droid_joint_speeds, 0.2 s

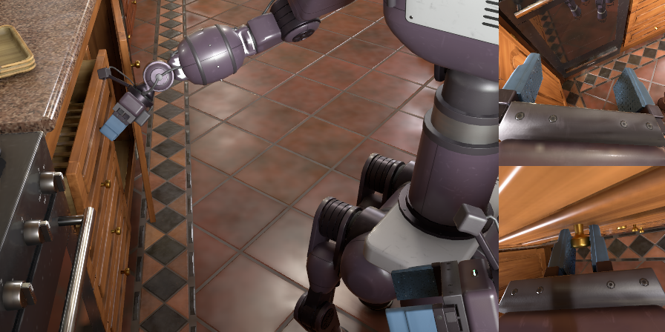R joints -16 32 30 88 -112 27 9, 360 -695 687, 75 -26 -62, -61 -62 -49, 22. L joints 14 19 -8 121 63 -59 114, 538 105 862, 45 -82 -35, -87 -31 -39, 94. Torso joints 183. Camera 968 228 1385, -61 -51 -61, -63 78 -1

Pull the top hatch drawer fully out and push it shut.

[0.13, 0.11, -0.02, -0.18, 0.08, 0.01, -0.06, 1.00, 0.00, 0.00, 0.00, 0.00, 0.00, 0.00, 0.00, 0.00, 0.001]
